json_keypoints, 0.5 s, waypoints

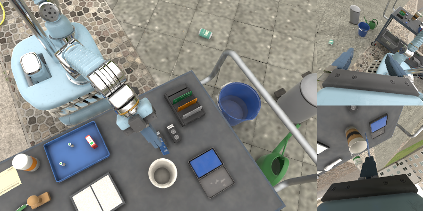R 187 -800 1019, 21 -72 -66, 94 -2 33, 0. L 390 299 950, 29 -79 -53, -88 -44 18, 94. Camera 117 -925 1640, 19 32 -93, 88 -48 1
{"right": {"points": [161.1, -713.7, 1097.9, 177.2, -799.9, 1015.4, 196.1, -800.3, 1021.9]}, "left": {"points": [355.4, 394.5, 1014.1, 339.9, 274.0, 960.2, 440.2, 324.3, 939.7]}}

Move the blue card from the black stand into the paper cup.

{"right": {"points": [140.0, -753.9, 1082.2, 150.8, -852.5, 1013.9, 170.5, -849.3, 1015.3]}, "left": {"points": [355.4, 394.5, 1014.0, 339.9, 274.1, 960.1, 440.2, 324.3, 939.7]}}
